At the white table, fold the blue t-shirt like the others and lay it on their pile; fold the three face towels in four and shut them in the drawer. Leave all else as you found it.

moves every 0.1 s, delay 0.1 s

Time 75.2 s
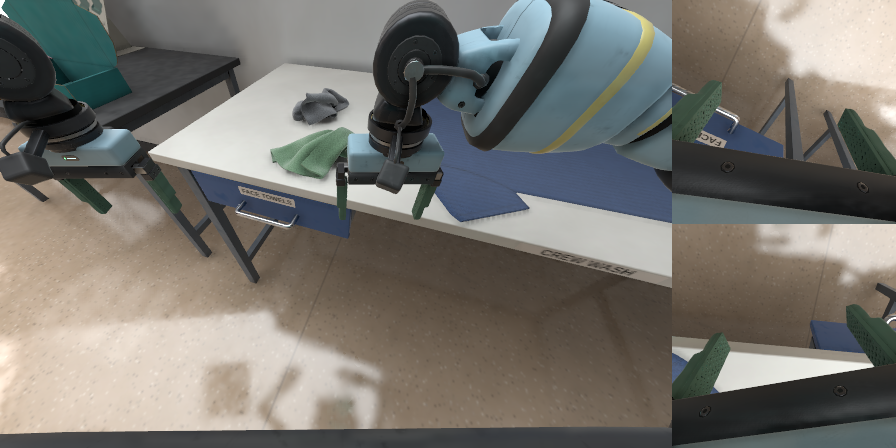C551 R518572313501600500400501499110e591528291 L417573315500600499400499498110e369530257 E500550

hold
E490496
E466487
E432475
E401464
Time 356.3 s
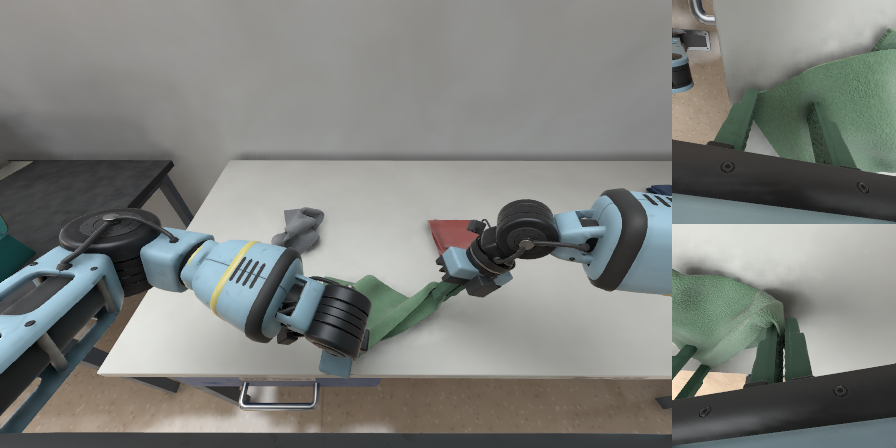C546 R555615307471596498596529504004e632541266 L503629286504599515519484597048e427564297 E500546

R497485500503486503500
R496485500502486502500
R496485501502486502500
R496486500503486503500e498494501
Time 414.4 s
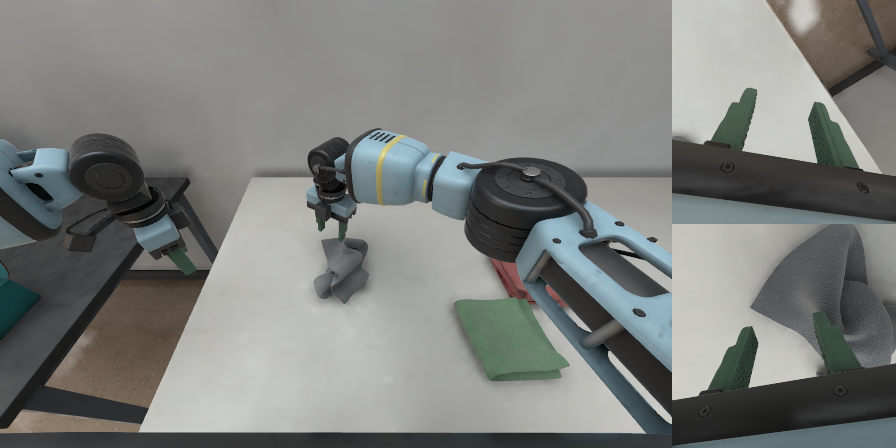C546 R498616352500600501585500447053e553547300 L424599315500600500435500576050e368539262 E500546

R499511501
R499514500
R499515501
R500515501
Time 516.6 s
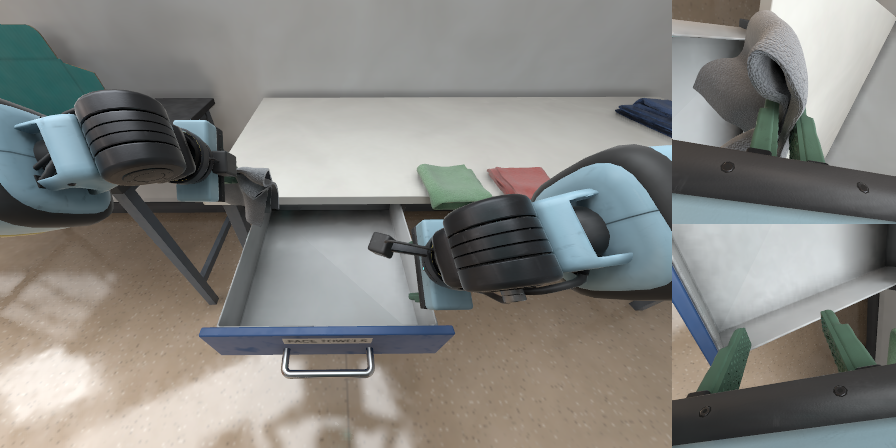C546 R536590307499589546499454589067e613528278 L450565344498568573499427568011e382541273 E500546

R537502526510500500507 L514502505491500500500
R537503526510500500500e527509473 L514504505491500500500
R537502527510500500507 L514505506491500500500
R536502527509500500500 L512507505492500500500
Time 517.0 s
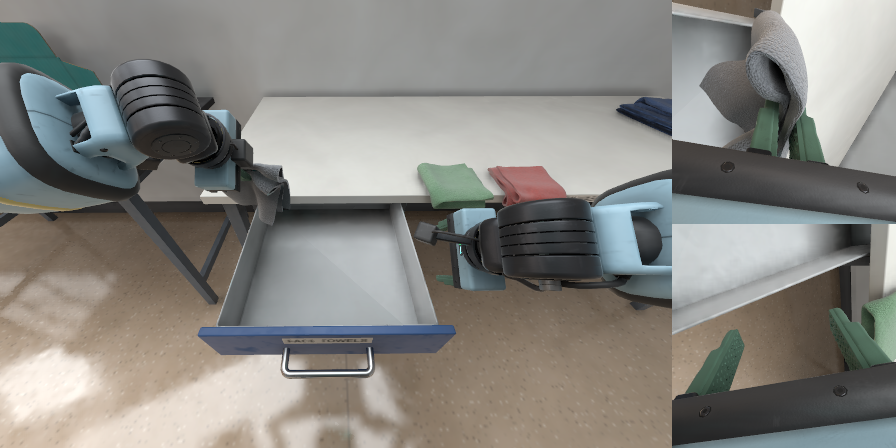C546 R552591318499582557498443582081e626532267 L456567346499576565499435576011e388539279 E500546

R536503526509501500507 L510511504492500500500
R537502526510501501500 L509512504492500500500
R535502526510500501500 L509512504492500500500
R526504527510500500500 L510512504492500500500
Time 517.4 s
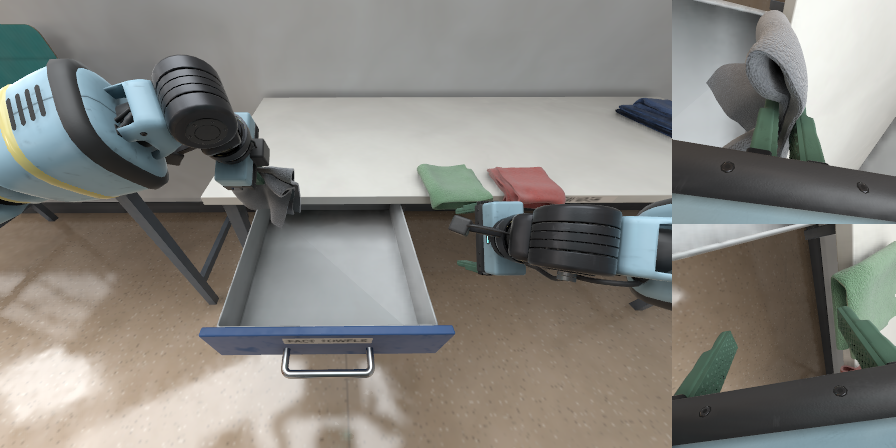C546 R568592329499573568499432573095e635537256 L461571348499583555498444583011e395540283 E500546

R515506528510500500500e500505500 L509511504492500499500
R510507529509500500500 L508512504492500499500
R509506530509500500500 L509511503492500500500
R510506529510500501500 L510511503492500500500
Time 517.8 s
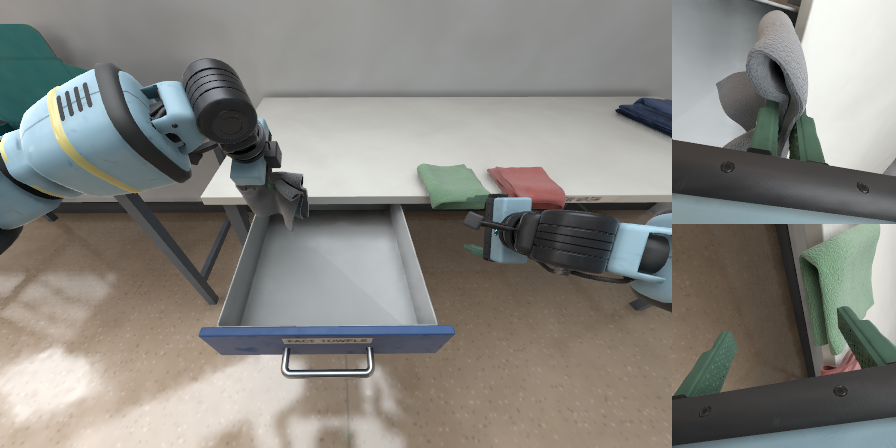C546 R577595343498562579499421562095e636541254 L465577350499589545498455589011e402542287 E500546

R510506527509500501500 L509511503492500500500
R506504517506500500500 L505507502
L502502501498500500500
hold
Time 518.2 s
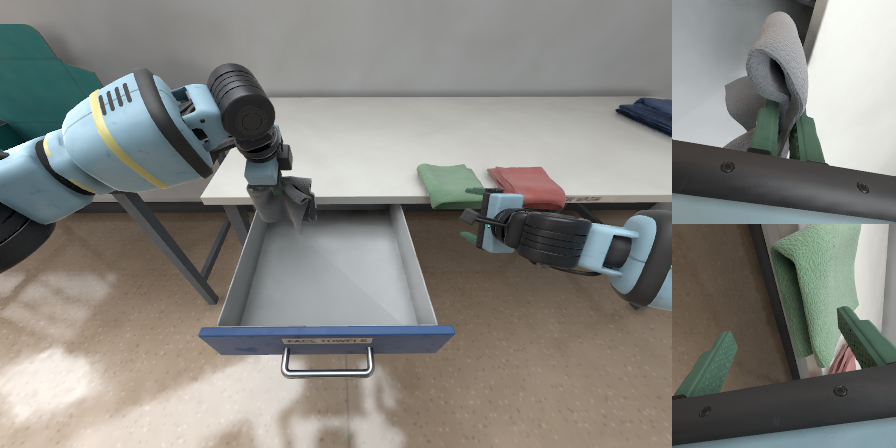C546 R580597352498554584499416554095e635544256 L468580351499593538498462593011e406542288 E500546

hold
hold
hold
hold
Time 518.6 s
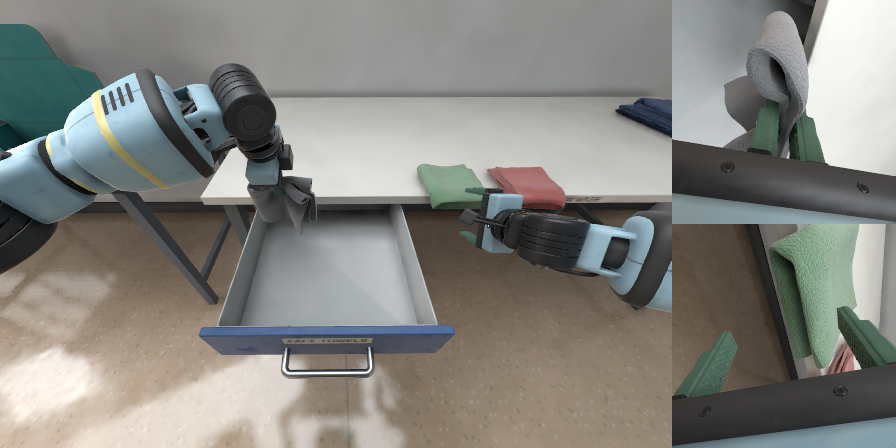C546 R580597352498553585499415553095e635544256 L468580352499593537498463593011e406542289 E500546

hold
hold
hold
hold
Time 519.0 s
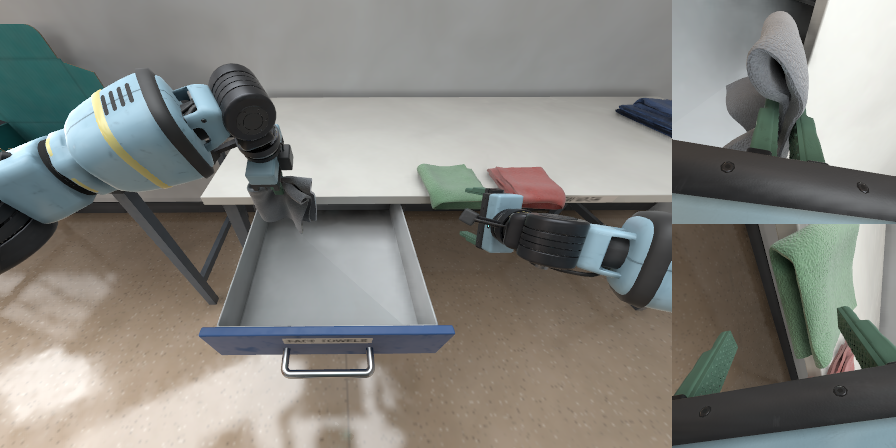C546 R580597352498553585499415553095e635544256 L468580352499593538498462593011e406542289 E500546

hold
hold
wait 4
R500500505 L501502487497500500500
R500501509 L502504474495500500500e491499496
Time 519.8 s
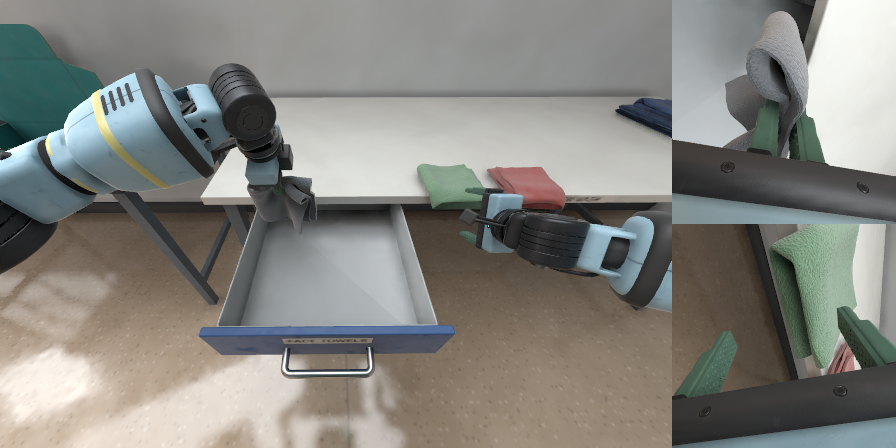C546 R580597352498553585499415553095e635544256 L468580352499593538498462593011e406542289 E500546

R499501511 L502505469495500500500
R500501511 L502505469495500500500
R500501511 L503505469494501500500
R500502511 L503505470494500500500
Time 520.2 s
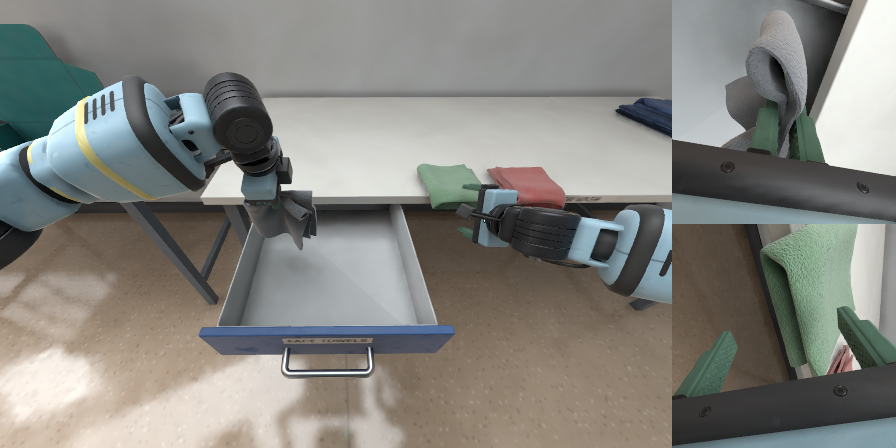C546 R580597356498553585499415553095e633544259 L469582340500595533498467595011e402543287 E500546

R499501511e495497507 L503505469494500500500
R500501511e495497507 L503505468495500500500
R500500511e495498507 L502504469495500500500
R499501509 L502505470494500500500
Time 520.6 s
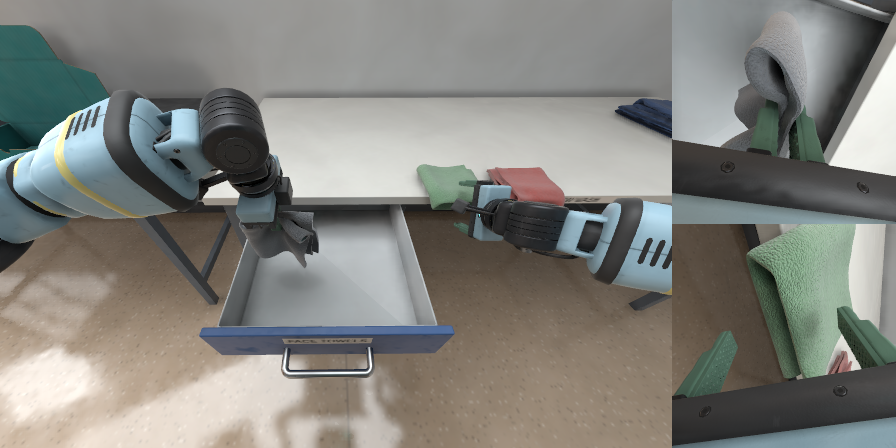C546 R580598362498553585499415553095e631544262 L471584327500596527498473596011e400545286 E500546

R500500510 L502505475495500500500
R500500510 L502508479496500500500
R500500509 L501509482496500500500
R500500509 L501509482495500500500
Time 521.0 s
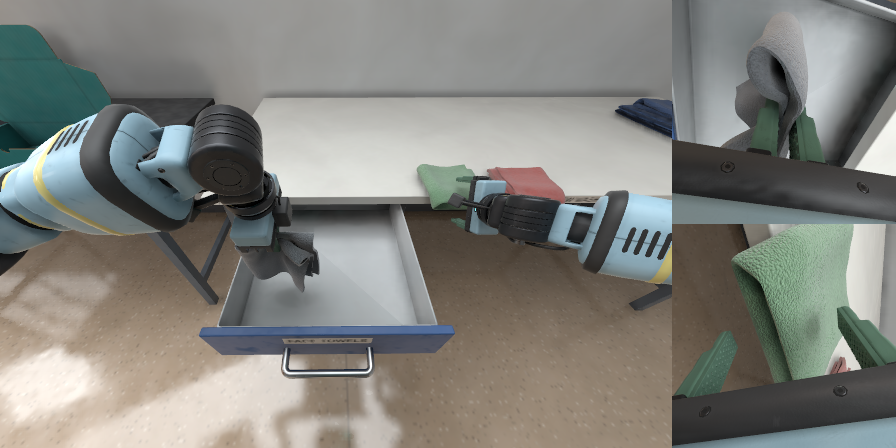C546 R579598366498553585499415553095e629544265 L471586316500598521498479598011e398546285 E500546

R500500510 L501508482496500500500e498501499
R500500510 L501508482496500500500
R500500509 L500507482496500500500
R500500509 L500508482496500500500
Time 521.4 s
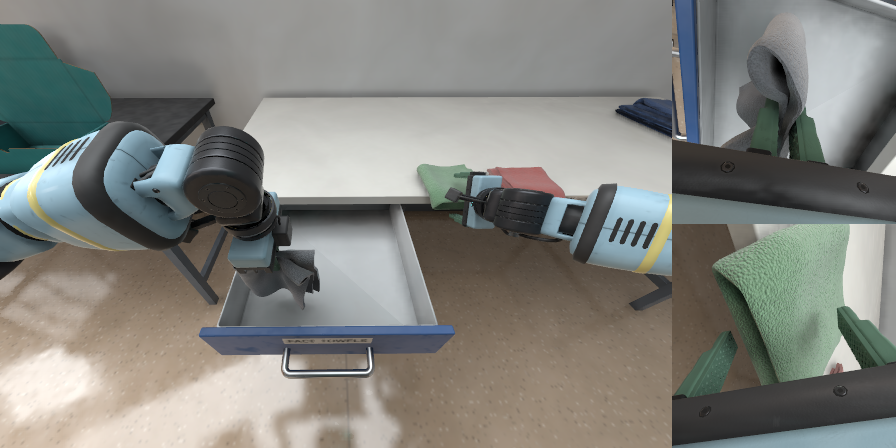C546 R580598370498553585499415553095e627544267 L472590307500599516498484599011e397548284 E500546

R499500506 L500510489
L500513496
L501513499
L501512500
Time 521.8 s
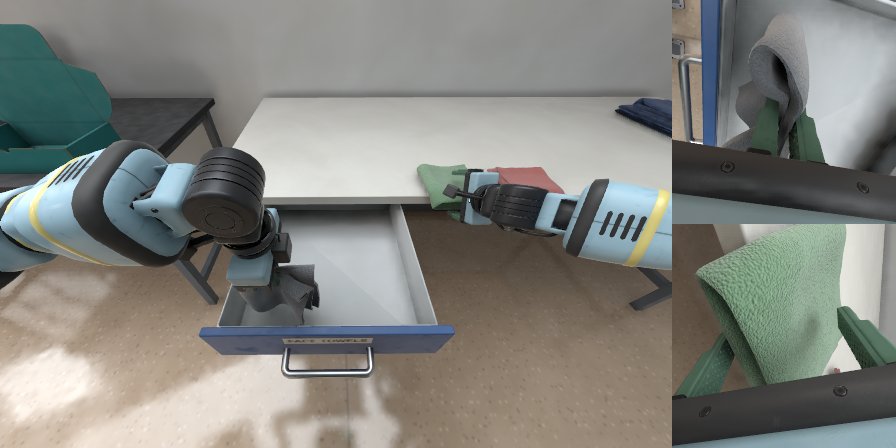C546 R579598372498553585499415553095e626544268 L472594303500599514498486599011e397550284 E500546

L500513500
L500513501
L500510504498500500500
L500507506497500500500
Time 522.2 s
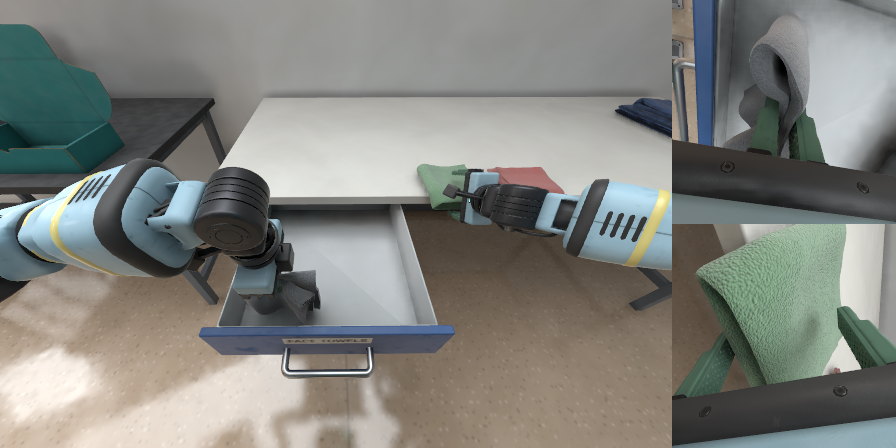C546 R579598372498553585499415553095e626544268 L472600303500599514498486599011e397553283 E500546

L500506508496500500500
L500506508496501500500
L500506508496500500500
L500506509496500500500
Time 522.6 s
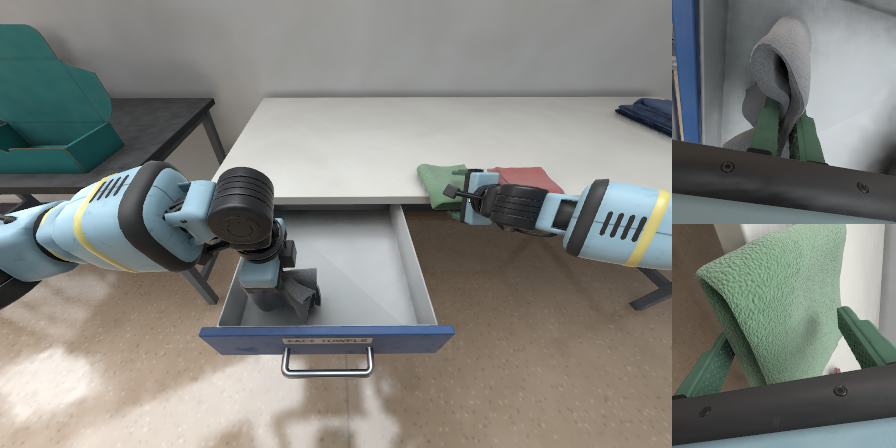C546 R579598372498553585499415553095e626544268 L472603306500600509498491600011e398555284 E500546

L500506511496500500500
L500506512497500500500
L500507513497500500500
L499507513496500500500
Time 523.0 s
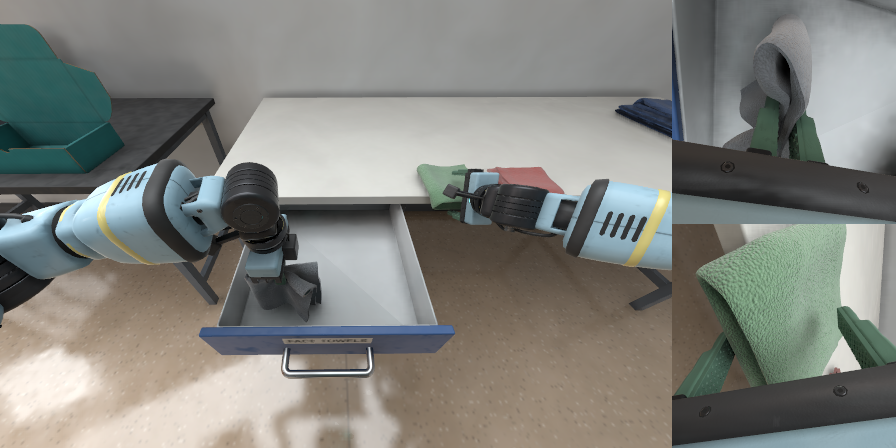C546 R579598372498553585499415553095e626544268 L472605311500600505498495600011e399556284 E500546

L499507513496500500500
L500507513496500499500
L500507512497500500500
L500507511497500500500
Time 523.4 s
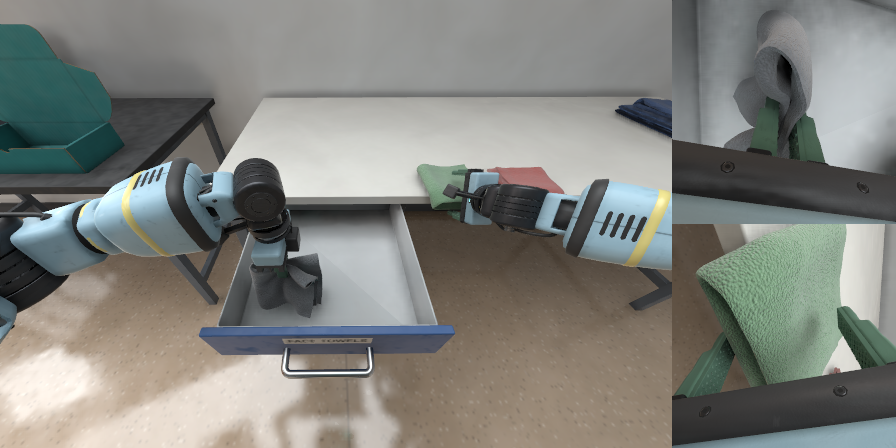C546 R579598372498553585499415553095e626544268 L472609317500600500498500600011e402557285 E500546

L500507510497500500500
L500507510496500500500e506499503
L500507510496500500500
L500507510497500500500
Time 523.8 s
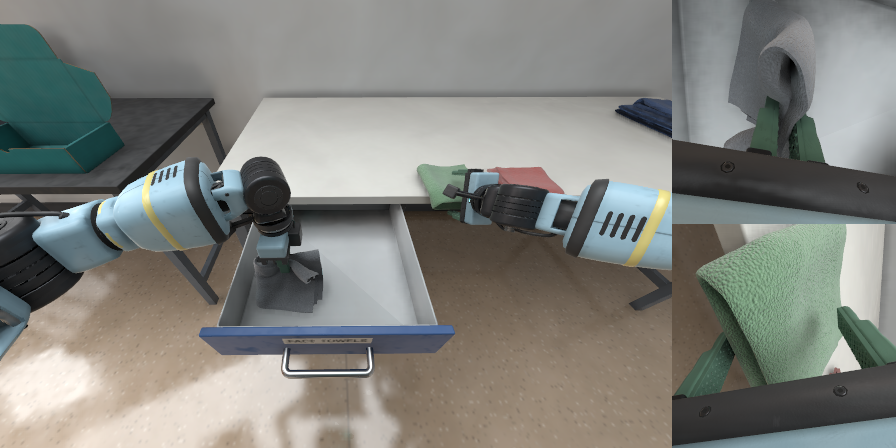C546 R579598372498553585499415553095e626544268 L472612321500600496498504600011e405558286 E500546

L500508510497500500500
L500507510496500500500
L500508510496500500500
L499509510497500500500
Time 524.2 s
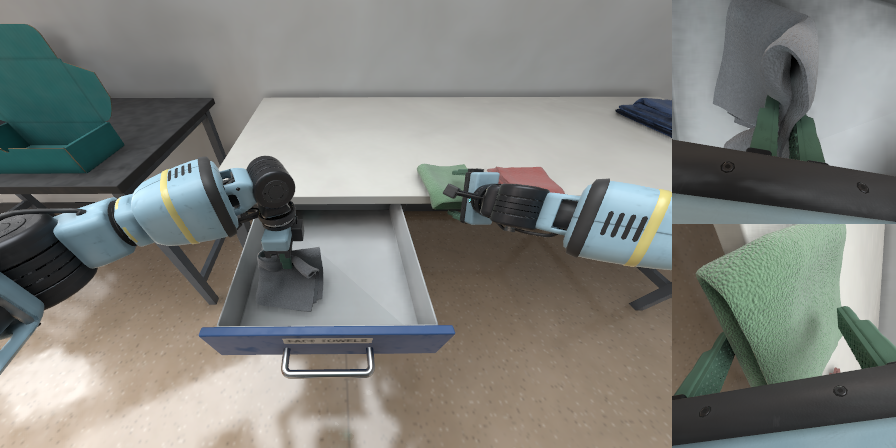C546 R579598372498553585499415553095e626544268 L472615326500600491498509600011e408559288 E500546

L499509510497500500500
L500509510496500500500
L500509510496500500500
L500509510497500500500
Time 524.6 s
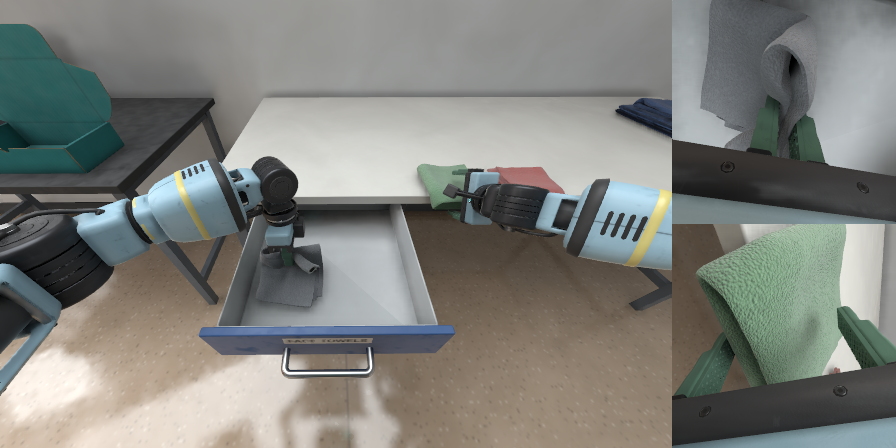C546 R579598372498553585499415553095e626544268 L472619330500599487498513599011e412561289 E500546

L500508509497500500500
L500507508497500500500
L500506507497500500500
L500506506497500500500
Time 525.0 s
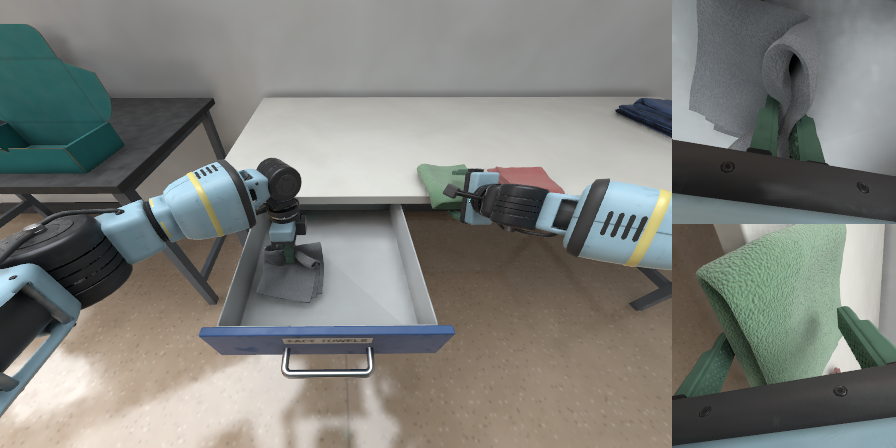C546 R579598372498553585499415553095e626544268 L471622335500598482498518598011e418562290 E500546

L500507506497500500500
L500507506497500500500
L500504504
hold
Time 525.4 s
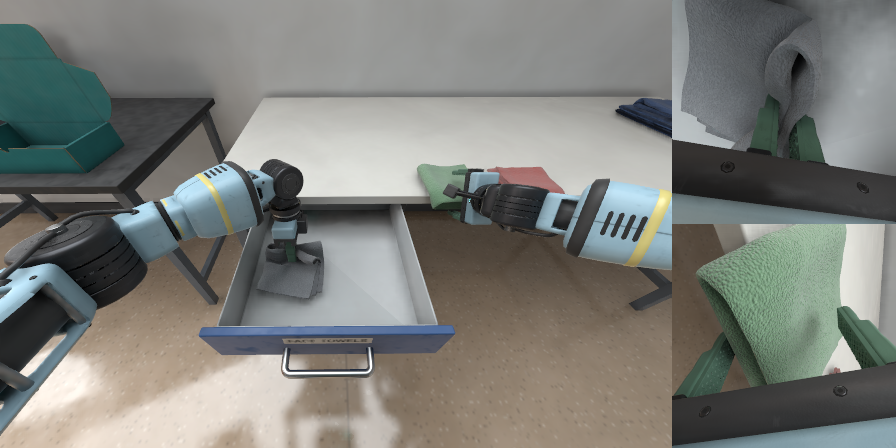C546 R579598372498553585499415553095e626544268 L471625337500598479498521598011e421563291 E500546

hold
L499500500
R500500500500500501488 L499500500500500500510
R500498499 L500500500500500500509
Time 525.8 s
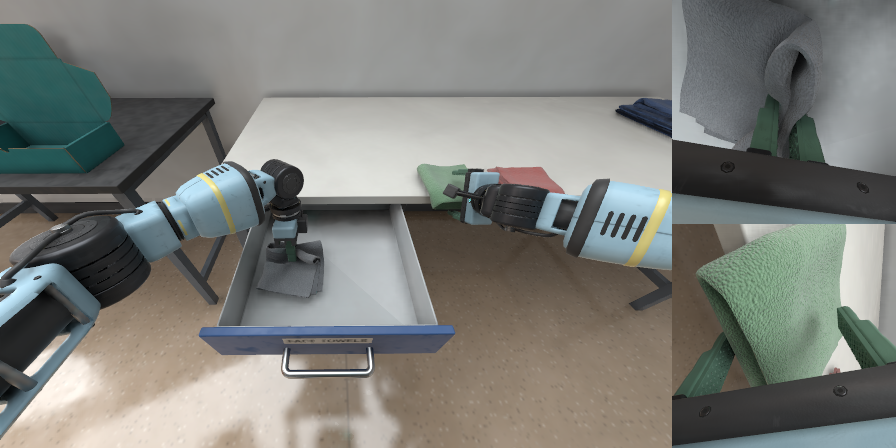C546 R579598372498553585499415553095e626544268 L471625337500598479498521598011e422563291 E500546

R500495497500500500480 L500500500500500500517
R500494496 L500500500501500500500
R500494496500500500488 L500500501502500500511
R500494497 L500500502503500500500
